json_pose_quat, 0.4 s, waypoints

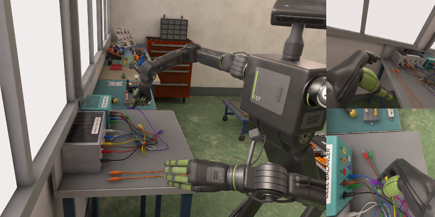R 446 -513 114, 57 6 -82, -63 -61 -49, 1, tips 16 35 124, 16 56 126, 6 45 63, -10 43 56, -22 42 51. L 526 161 191, -2 -85 -53, -96 17 -23, 96, tips 15 12 123, 21 -106 124, 4 -106 125, -13 -107 122, -28 -104 102. Base. Camera 872 685 602, -42 -83 -36, -90 42 6
{"right": {"position": [0.446, -0.513, 0.114], "rotation": [0.160, -0.858, 0.414, -0.257], "gripper": 0.001, "thumb": [0.016, 0.035, 0.124], "index": [0.016, 0.056, 0.126], "middle": [0.006, 0.045, 0.063], "ring": [-0.010, 0.043, 0.056], "little": [-0.022, 0.042, 0.051]}, "left": {"position": [0.526, 0.161, 0.191], "rotation": [0.295, 0.519, -0.705, 0.384], "gripper": 0.096, "thumb": [0.015, 0.012, 0.123], "index": [0.021, -0.106, 0.124], "middle": [0.004, -0.106, 0.125], "ring": [-0.013, -0.107, 0.122], "little": [-0.028, -0.104, 0.102]}, "base": [0.000, 0.000, 0.000]}

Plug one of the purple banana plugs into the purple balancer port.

{"right": {"position": [0.469, -0.559, 0.114], "rotation": [0.090, -0.923, 0.297, -0.225], "gripper": 0.000, "thumb": [0.017, 0.043, 0.122], "index": [0.017, 0.047, 0.123], "ring": [-0.011, 0.043, 0.055]}}
